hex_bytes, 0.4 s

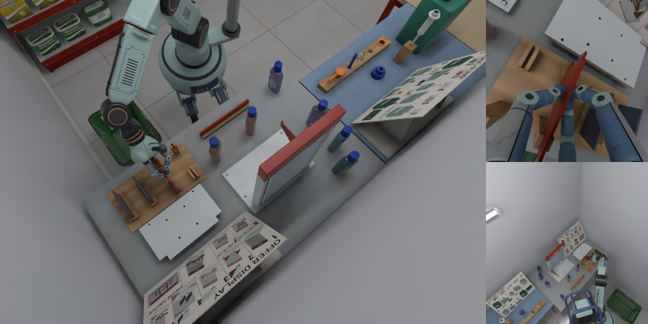R -260 890 289, 36 82 -44, -77 0 -64, 0, tips 0 -10 146, 5 4 146, -5 4 145. Base. Camera 975, 1 94 35, 100 -1 0

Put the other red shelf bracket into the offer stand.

80380A7F2800800800DDA800800800800800800800800800800800800
